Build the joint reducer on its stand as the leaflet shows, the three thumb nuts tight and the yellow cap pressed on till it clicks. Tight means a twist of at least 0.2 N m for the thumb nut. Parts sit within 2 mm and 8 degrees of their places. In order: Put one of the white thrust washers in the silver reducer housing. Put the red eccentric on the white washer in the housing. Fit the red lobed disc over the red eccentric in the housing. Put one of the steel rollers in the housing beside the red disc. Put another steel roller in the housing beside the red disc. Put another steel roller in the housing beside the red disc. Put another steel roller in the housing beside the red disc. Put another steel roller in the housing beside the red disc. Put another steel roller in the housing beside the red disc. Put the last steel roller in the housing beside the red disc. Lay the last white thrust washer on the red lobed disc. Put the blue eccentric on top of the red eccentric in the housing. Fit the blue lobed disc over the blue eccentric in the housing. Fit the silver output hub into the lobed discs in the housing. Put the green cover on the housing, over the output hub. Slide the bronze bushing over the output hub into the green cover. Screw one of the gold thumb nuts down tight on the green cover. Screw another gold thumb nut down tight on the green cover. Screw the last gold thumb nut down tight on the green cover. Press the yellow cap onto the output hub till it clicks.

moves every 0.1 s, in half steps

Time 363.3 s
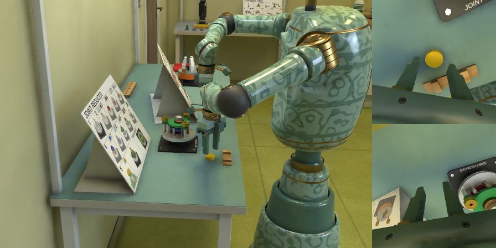C522 R524647663500600500493500400031e548578729 L525674607500600500567500574047e534602537

R543500529498398498500
R543500529500398500500
R543500529500400500500
R545500530500398498500
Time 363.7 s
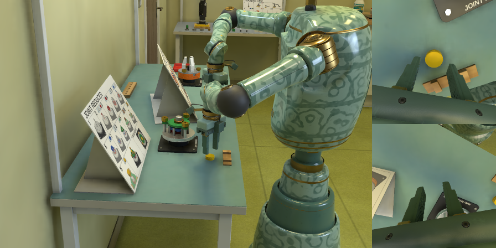C522 R533647669499600500563500422031e552573735 L525674607500600500567500574047e534601537

R543498529500400498500
R541500529498402498500
R539500527498406498500
R536502524500418498500
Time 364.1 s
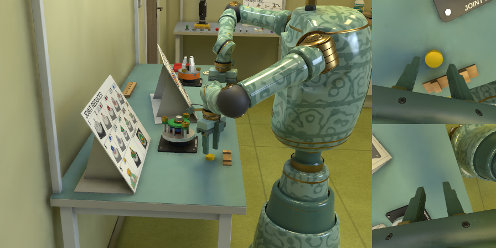C522 R541647675500600500598500482031e557568741 L525674607500600500567500574047e534601537

R529502518500434500500
R520504512500454500500 L500500498
R512504509500472498500
R505502505500486498500
